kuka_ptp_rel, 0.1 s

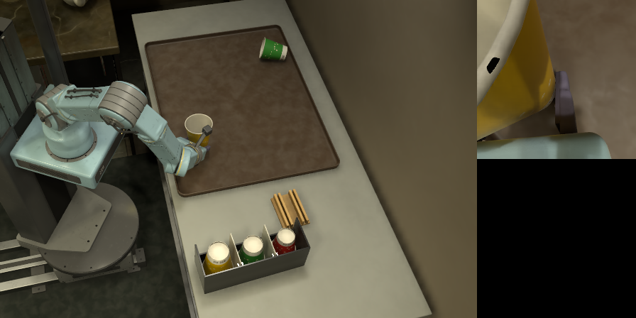R joints 25 46 24 127 74 43 -1, 493 108 881, 20 79 -58, 98 -22 4, 62. Torso joints 525. Base. Camera 831 -904 2335, -12 56 -82, 96 29 5

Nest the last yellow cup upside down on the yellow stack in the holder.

PTP_REL {A1 -4.40, A2 -3.14, A3 -2.89, A4 -0.54, A5 -2.03, A6 -5.96, A7 5.01}
GRIP(62.0)
